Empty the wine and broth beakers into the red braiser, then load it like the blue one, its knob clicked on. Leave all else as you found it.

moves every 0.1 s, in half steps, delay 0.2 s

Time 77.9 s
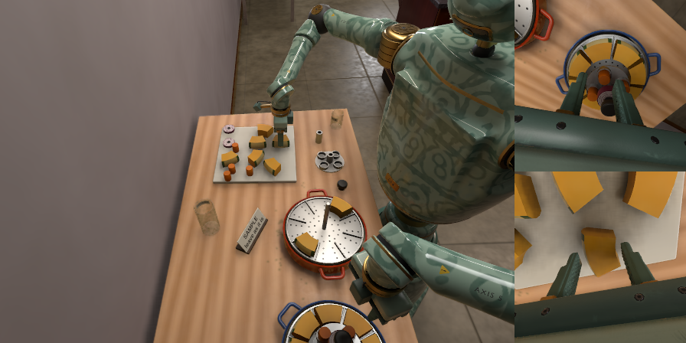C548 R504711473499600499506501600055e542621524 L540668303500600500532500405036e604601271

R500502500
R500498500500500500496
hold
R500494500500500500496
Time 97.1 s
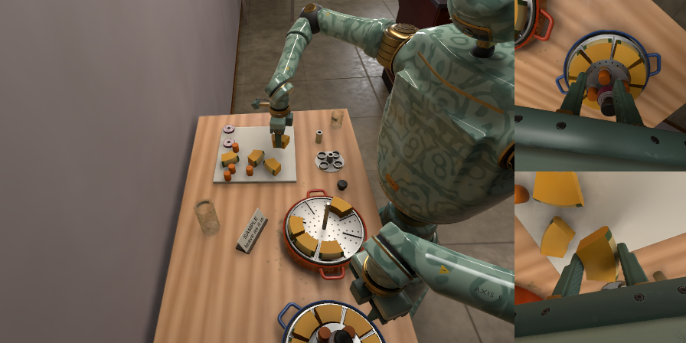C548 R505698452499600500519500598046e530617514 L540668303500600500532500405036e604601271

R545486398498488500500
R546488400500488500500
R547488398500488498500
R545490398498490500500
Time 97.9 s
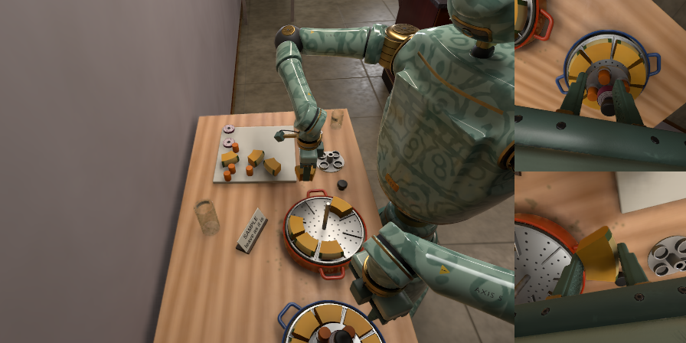C548 R523694412499600500504500600046e512619481 L540668303500600500532500405036e604601271

R529508439498494500500
R516506469
hold
R500500500
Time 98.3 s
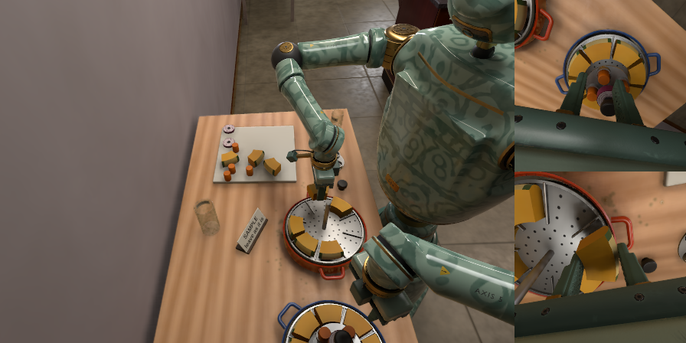C548 R530694394499600500498500600046e509621462 L540668303500600500532500405036e604601271

hold
R500502500
R500516502500498498500
R500534502
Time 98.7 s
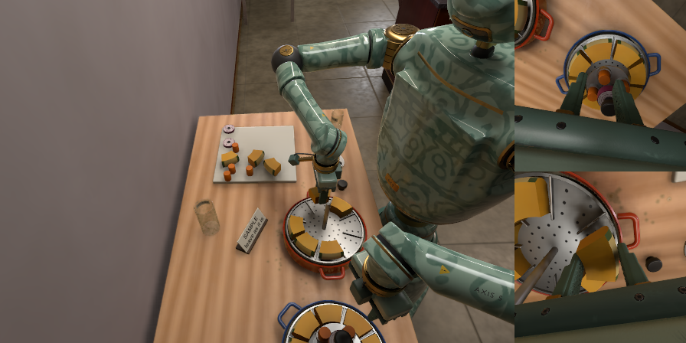C548 R531695393499600499497501600046e510622460 L540668303500600500532500405036e604601271

R500538502
R502532500
R502524500
R502518500
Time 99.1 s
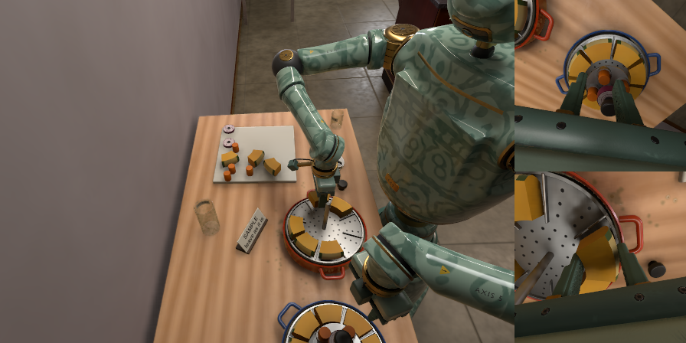C548 R531702393500600499496501600046e510627460 L540668303500600500532500405036e604601271

R500510502
hold
R500500502
hold
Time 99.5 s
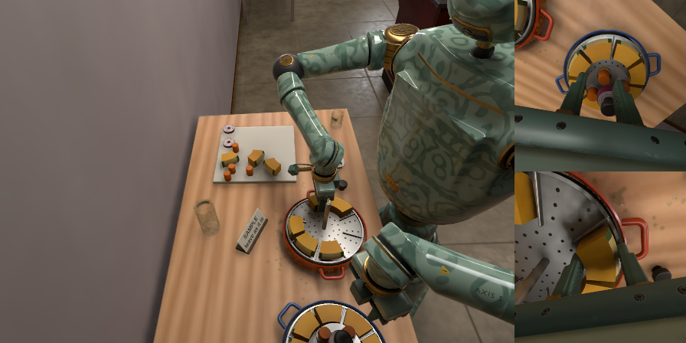C548 R531705393500600499496501600046e510628459 L540668303500600500532500405036e604601271

R500500500500500500512
R500498500
hold
R500496500
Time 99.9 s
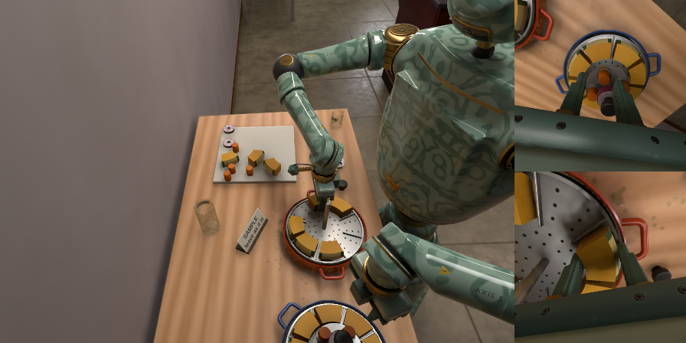C548 R531705393500600499497501600054e510628459 L540668303500600500532500405036e604601271

R500492500
R500472502e498476500
R498452502
R486446512500498500500
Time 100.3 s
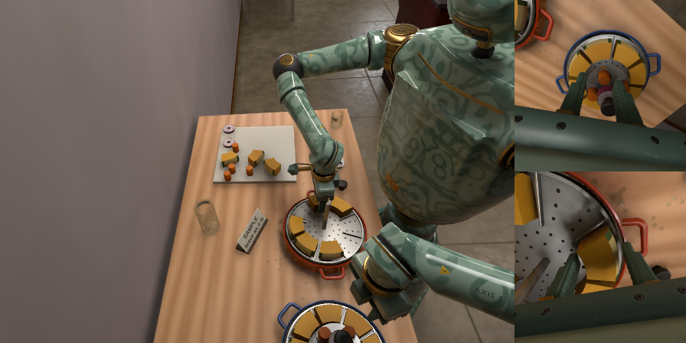C548 R531704393500600499496501600058e510626460 L540668303500600500532500405036e604601271

R469456525500494500497
R442472545500490500500
R422486562500488500500
R411494570500488500500
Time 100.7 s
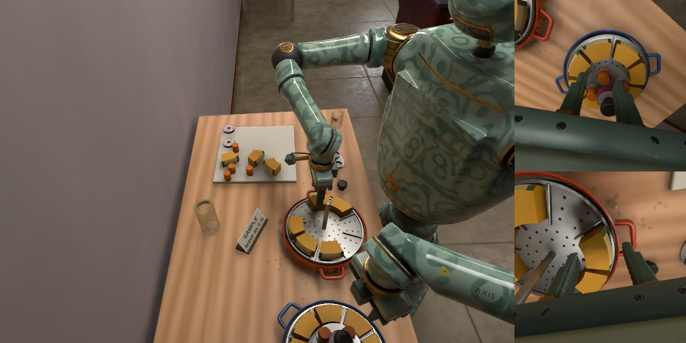C548 R526694396500600499493501600055e510619467 L540668303500600500532500405036e604601271

R409498570500486500500
R409502570502486500500
R409504570502488500500
R409504570500488500500
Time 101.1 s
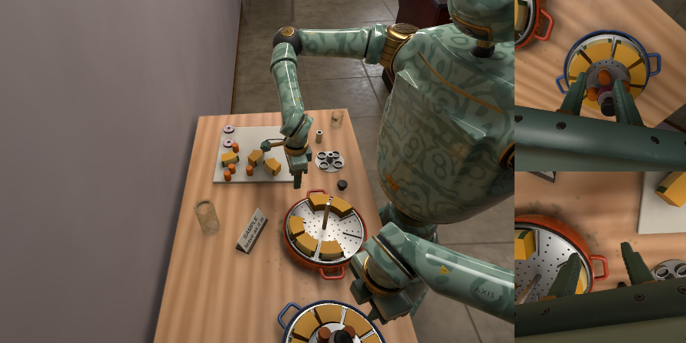C548 R510693409500600499485501599055e512616479 L540668303500600500532500405036e604601271

R410506572500486502500
R410508572500486502500
R411508570500486502500
R409508570500486502500
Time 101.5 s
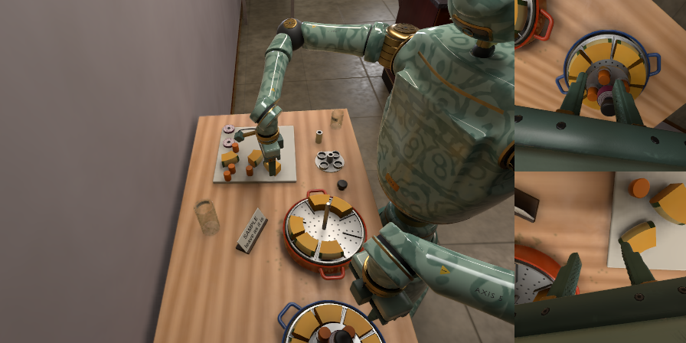C548 R491694424500600499476501597055e515615489 L540668303500600500532500405036e604601271

R411510570500486500500
R411514570500486500500
R413516566500488502500
R427518555500490502500
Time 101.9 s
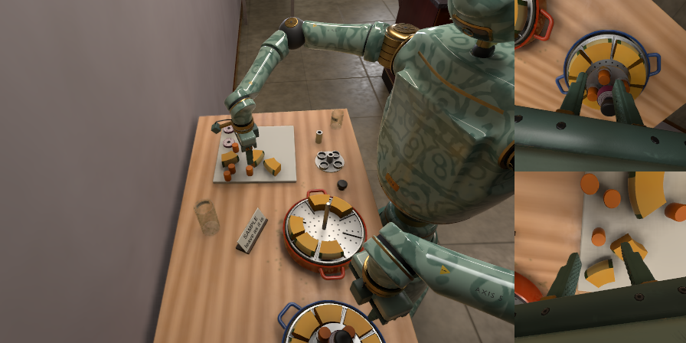C548 R472696439500600499466501594055e516617492 L540668303500600500532500405036e604601271

R447520540500492502500
R473512520500494502500
R491504505
hold
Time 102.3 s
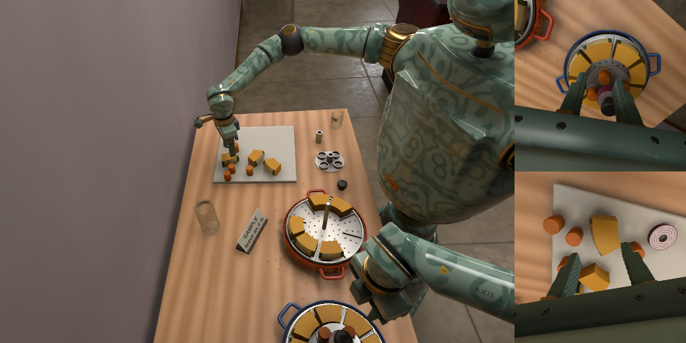C548 R455700452500600498459501591055e514621487 L540668303500600500532500405036e604601271

hold
hold
hold
R500522500
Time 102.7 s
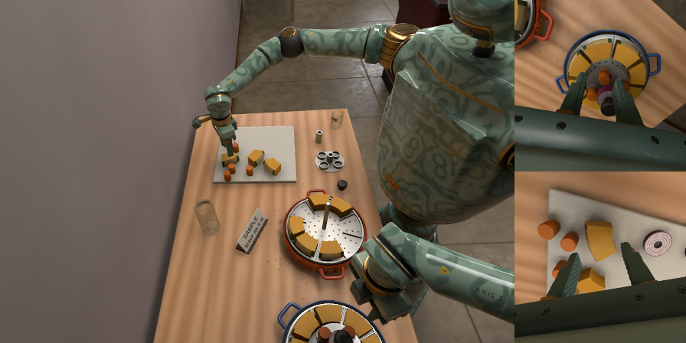C548 R455700452500600499458501591055e514621487 L540668303500600500532500405036e604601271

R500546500
R500558500
R500552498500500500496
R502536500
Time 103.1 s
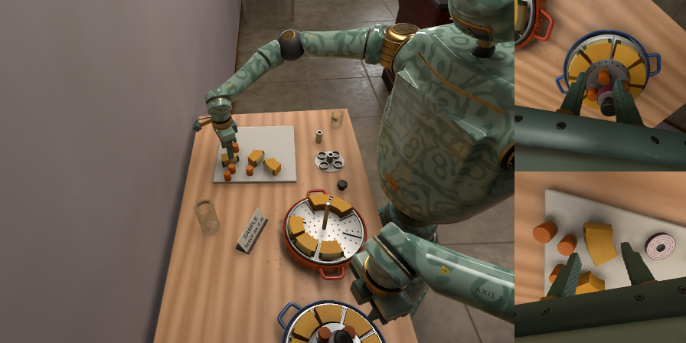C548 R455705452500600499458501591055e514624486 L540668303500600500532500405036e604601271

R502520500500500502496
hold
R500502500500500500496
hold
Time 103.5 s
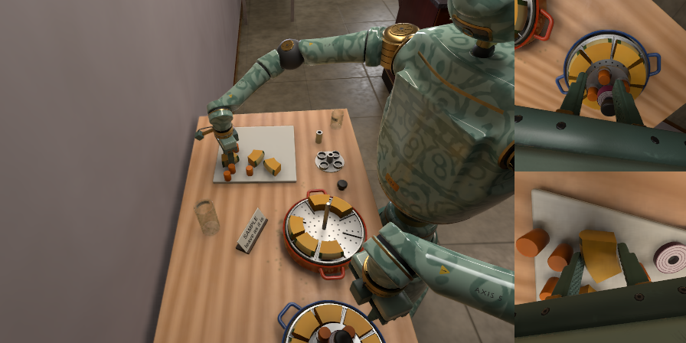C548 R455713452500600499458501591047e514629483 L540668303500600500532500405036e604601271

R500500500500500500496
hold
hold
R502476500
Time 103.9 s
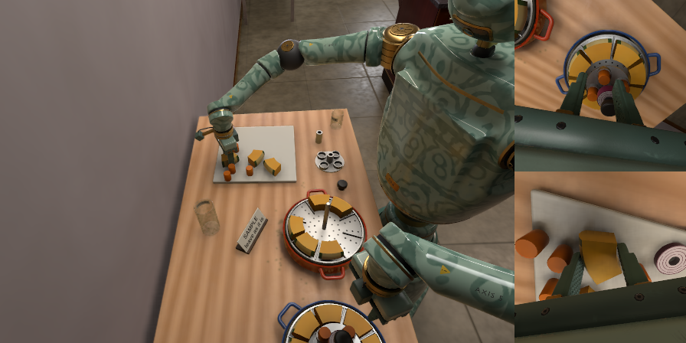C548 R455714452499600499458501591046e514629483 L540668303500600500532500405036e604601271

R508456501
R532448499500498500500
R563456499500496500500
R588464493500492500500
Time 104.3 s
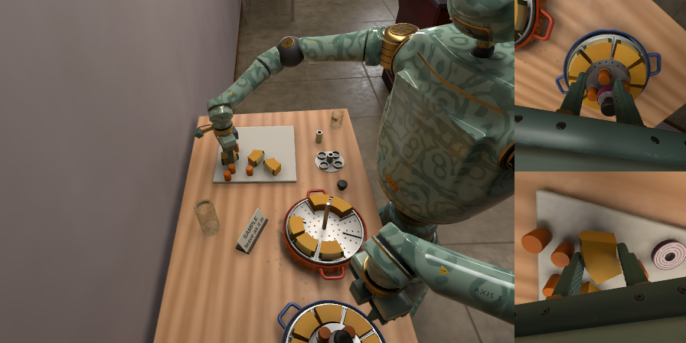C548 R455709452499600499458501591046e514626485 L539668303500600500532500405036e604601271

R603472487500492498500e525466557
R610476476500492498500
R612476467500492498500
R610476461500492498500
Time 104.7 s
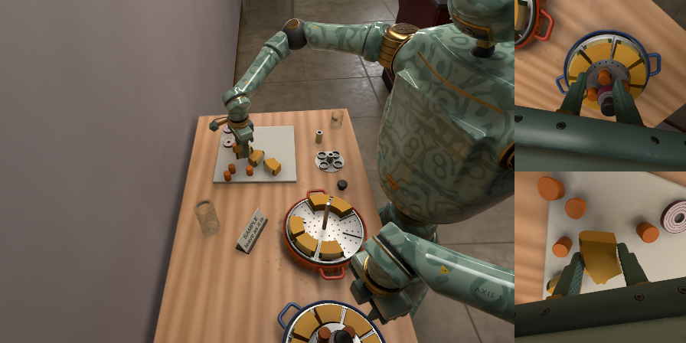C548 R471702450498600499454500589046e519619498 L540668303500600500532500405036e604601271

R607478456500492498500
R602480448500490498500
R598480441500490498500
R595478433500492498500
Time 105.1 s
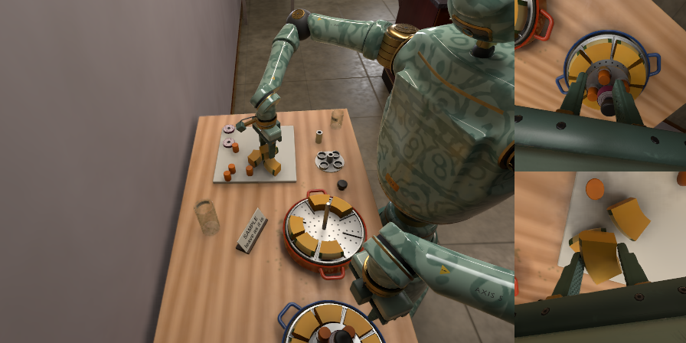C548 R494697442499600499449500586046e523615504 L540668303500600500532500405036e604601271

R590480428500492498500
R587480422500490500500
R581482419500490500500e464492418
R576482414500492498500
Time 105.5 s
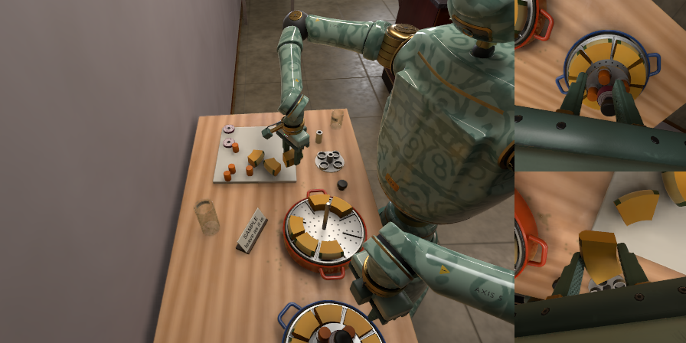C548 R514693429499600499444500583046e519615498 L540668303500600500532500405036e604601271

R569484409500492498500
R564486401500492500500
R556488399500492500500
R549490396498492500500
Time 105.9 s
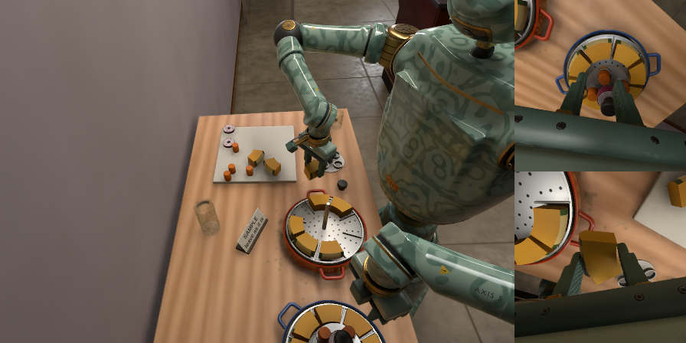C548 R531689408500600500438500578046e510614472 L540668303500600500532500405036e604601271

R543492393498490498500
R536498391498490498500
R528502389498492500500
R522512390498492500500
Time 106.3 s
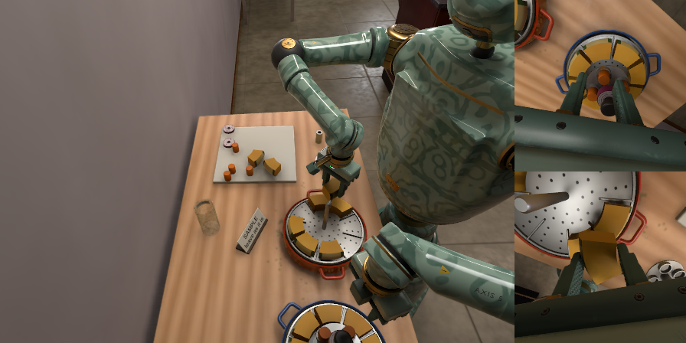C548 R540688389500600500434500575046e510615453 L540668303500600500532500405036e604601271

R516520392498492500500
R513530413498492500500
R511532440498494502500
R506522471
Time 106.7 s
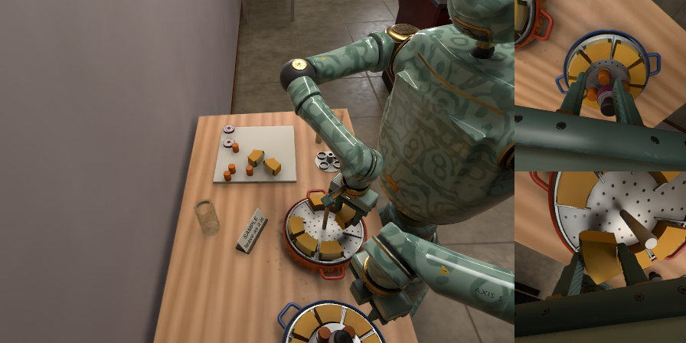C548 R546691364501600500429500570046e517620426 L540668303500600500532500405036e604601271

hold
hold
hold
hold
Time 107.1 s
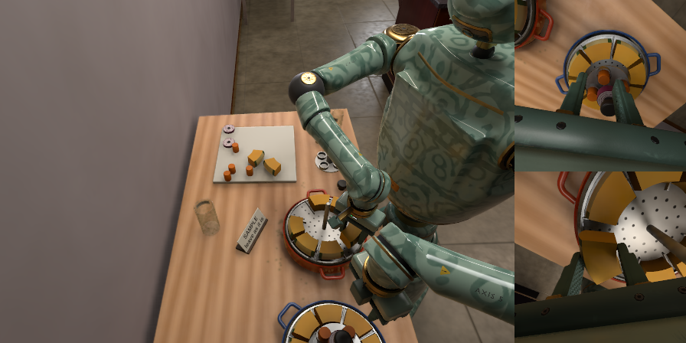C548 R547695358500600499427500569046e519622423 L540668303500600500532500405036e604601271

hold
R500518502
R500536502500500498500
R502540502
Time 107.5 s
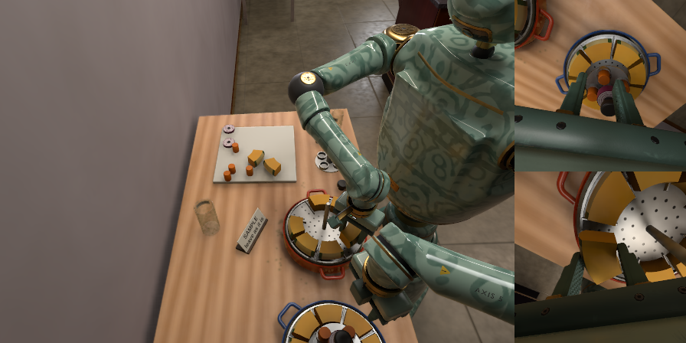C548 R547695358500600499427500569046e519622423 L540668303500600500532500405036e604601271

R500534502500500500500
R500526502
R502518500
R502510500
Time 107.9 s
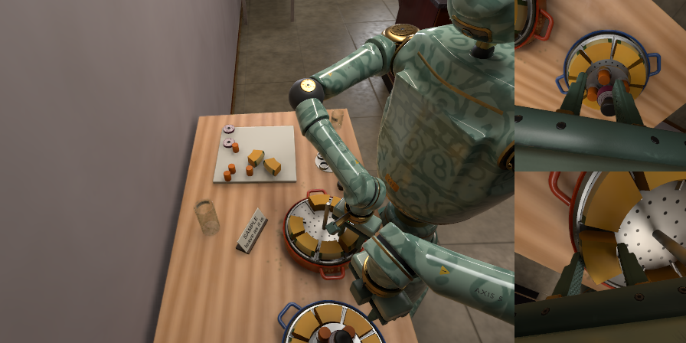C548 R547703358500600500427501569046e520627423 L540668303500600500532500405036e604601271

hold
hold
R500500502500500500512
R500498502
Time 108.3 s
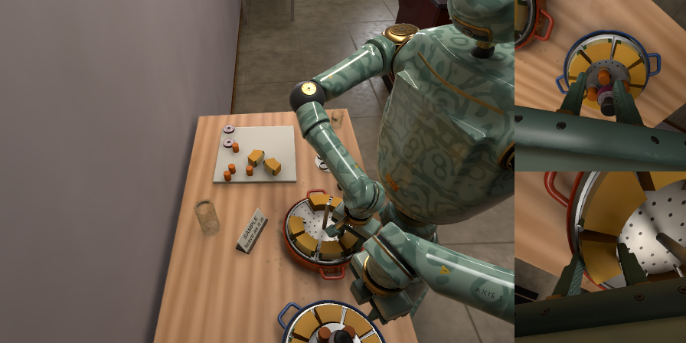C548 R547705358501600499428501569046e520628422 L540668303500600500532500405036e604601271

hold
R500492500
R500472500
R501452504
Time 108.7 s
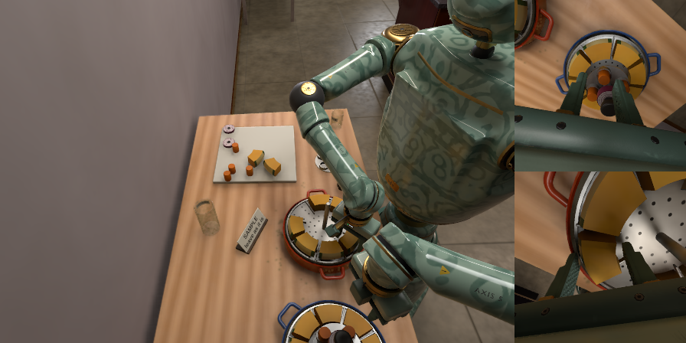C548 R547705358501600499428501569058e520628423 L540668303500600500532500405036e604601271

R501450520500498500500
R498458541500498500497
R490472570500496500500
R480482594502494500500
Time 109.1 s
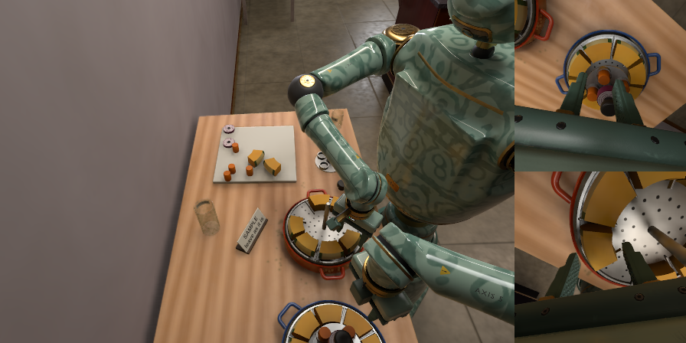C548 R547697360500600499427501569058e519623424 L540668303500600500532500405036e604601271

R467492606502494500500
R457496605502494500500
R449500603500494500500
R442502600502494500500
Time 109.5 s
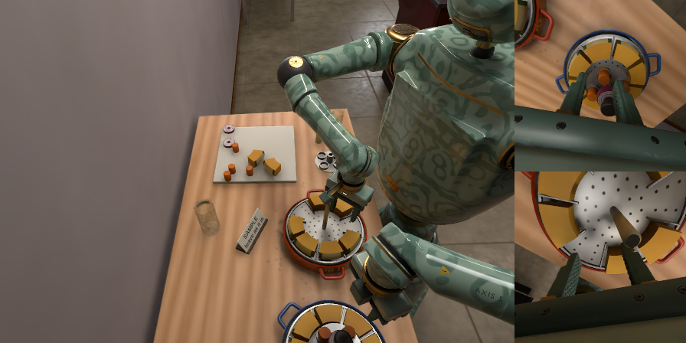C548 R543693377500600499425501566055e512618440 L540668303500600500532500405036e604601271

R436504597502494500500
R433504591502494500500
R430506587502494500500
R426506586502494500500
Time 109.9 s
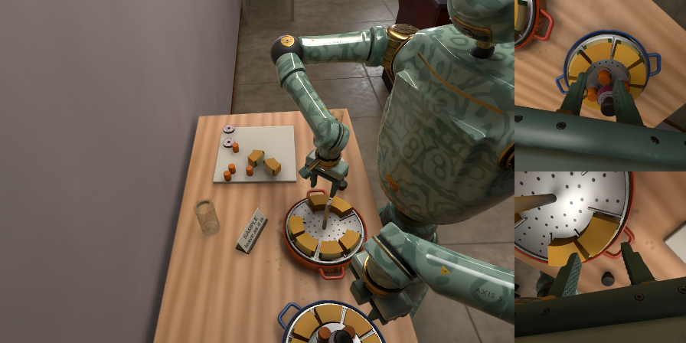C548 R531693398500600499422500563055e509615464 L540668303500600500532500405036e604601271

R424506584500494500500
R421504583500496502500
R419506581500496502500
R418508577502494500500
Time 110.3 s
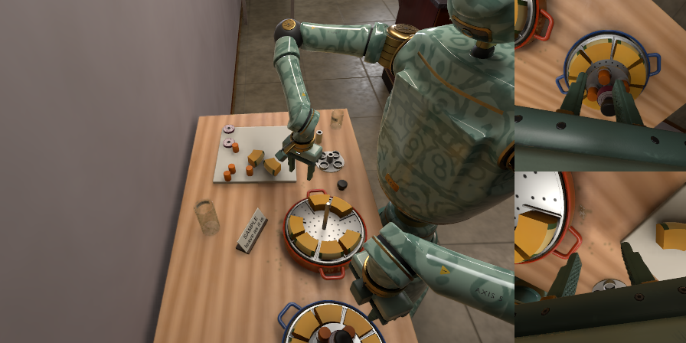C548 R514695419500600499419501559055e515613489 L540668303500600500532500405036e604601271

R418508577502494500500
R418508577500494502500
R421512579500494502500
R426516576500494500500
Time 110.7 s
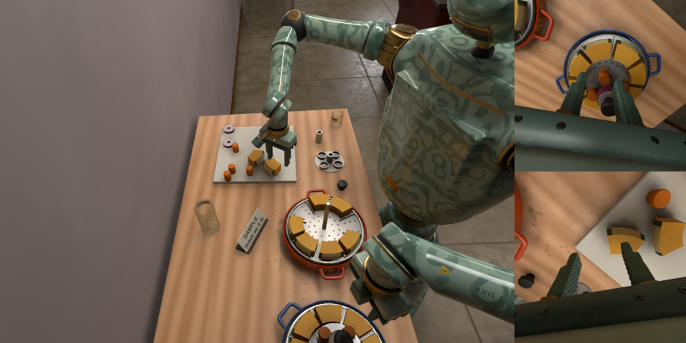C548 R498696433500600499417501556055e518613497 L540668303500600500532500405036e604601271

R439518564e508502513
R455518551500496502500
R476510528
hold
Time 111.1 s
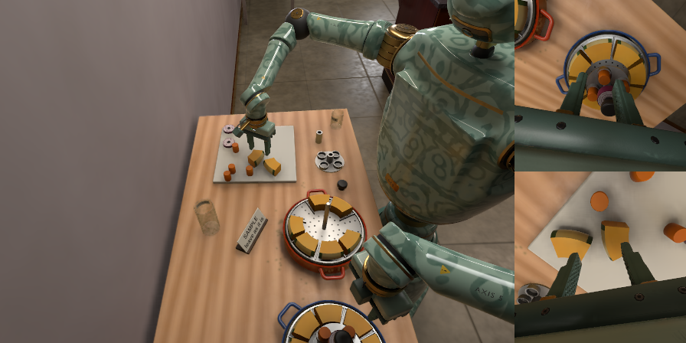C548 R483699449500600499415501553055e521614503 L540668303500600500532500405036e604601271

hold
R502498500
R502504500
R502524500
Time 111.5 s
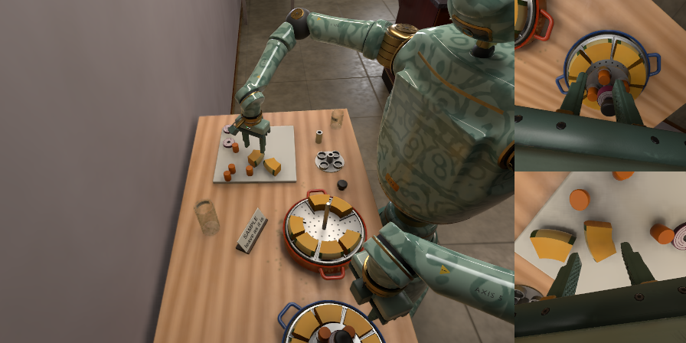C548 R480701452499600499414500552055e522614503 L540668303500600500532500405036e604601271

R502544500
R502552500
R502550500500500500496
R502534500
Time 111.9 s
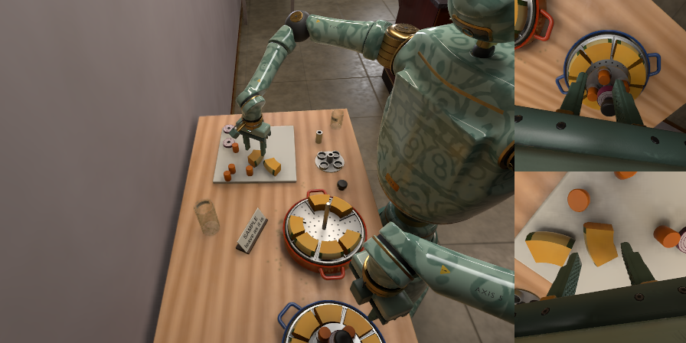C548 R480705452499600499414500552055e521617502 L540668303500600500532500405036e604601271

R500520500500500500496
hold
R502502500500500502496
hold
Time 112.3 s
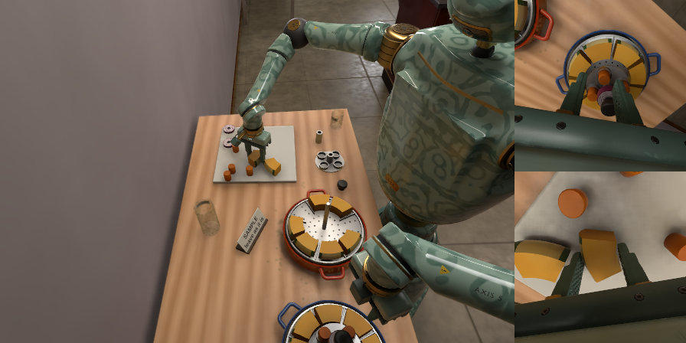C548 R480713452500600499414500552047e520621500 L540668303500600500532500405036e604601271

R502500502500500500496
hold
R500500500
R500496500
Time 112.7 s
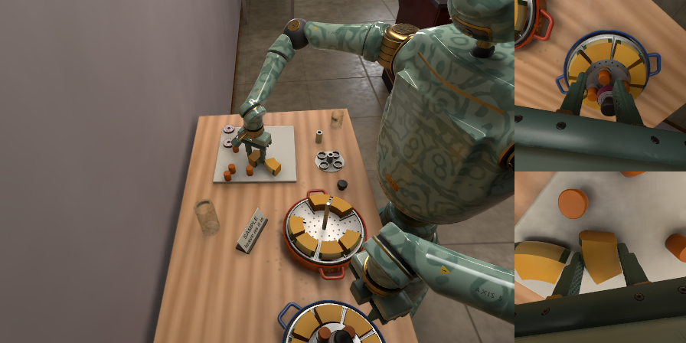C548 R480714452499600499414500552046e520621500 L540668303500600500532500405036e604601271

R500476500
R505454495
R521444477500494500500
R540448458500490500500
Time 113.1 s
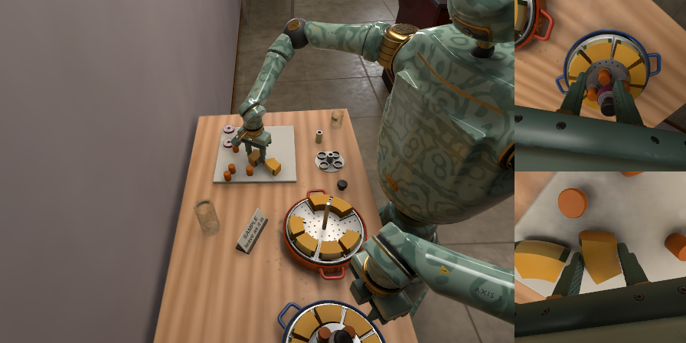C548 R480711452499600499414500552046e521619501 L540668303500600500532500405036e604601271

R557458437500486500500
R570464425500484500500
R575468420500484498500
R577472418500484498500e477480451
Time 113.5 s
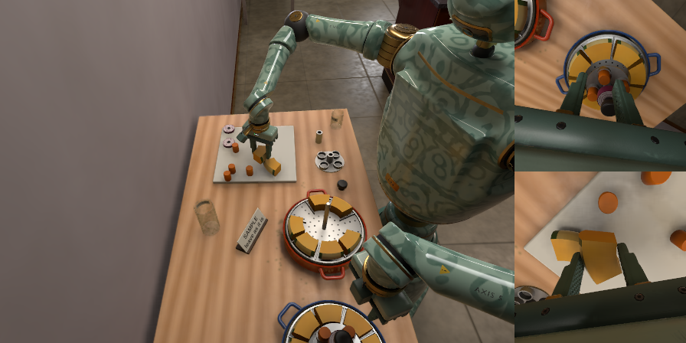C548 R489701442499600499411499545046e520614499 L540668303500600500532500405036e604601271

R575474418500484500500e475482443
R577474418500484500500
R577474418500484498500
R577478420500482498500
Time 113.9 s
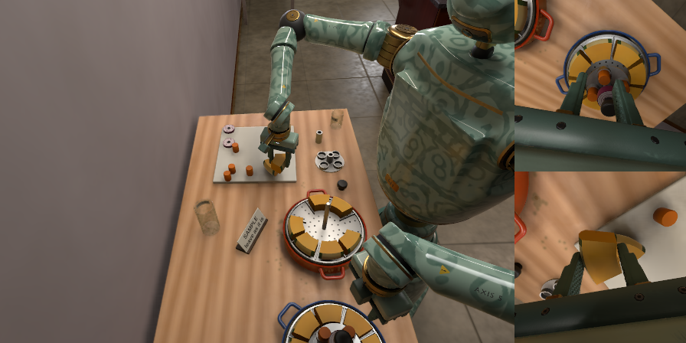C548 R503696427499600500406499535046e516611492 L540668303500600500532500405036e604602271

R577478418500482500500
R576480416500484500500
R576480416498484500500
R579484417498484498500
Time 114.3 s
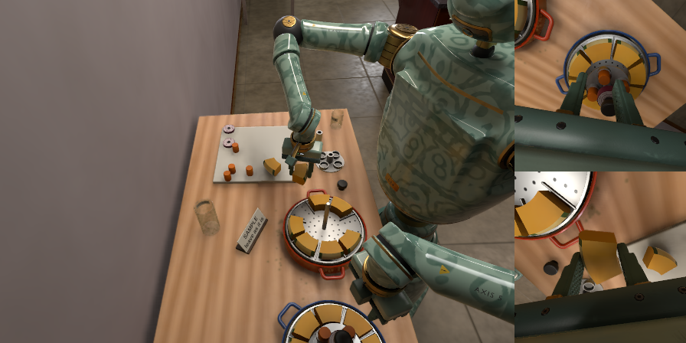C548 R519691409499600500403499523046e511609476 L540668303500600500532500405036e604601271

R579488417500484498500
R579494417500482500500
R575506418500482500500
R571518423498484500500
